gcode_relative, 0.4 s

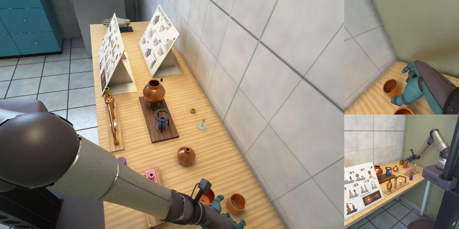R 753 -155 89, 67 46 -59, 56 -83 -1, 50, tips 15 2 125, 15 91 126, 7 44 74, -10 40 66, -21 39 60. Base. Camera 504 -300 724, 10 65 -75, 99 -7 8

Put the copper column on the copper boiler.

G91 G1 X22.4 Y17.9 Z-19.8
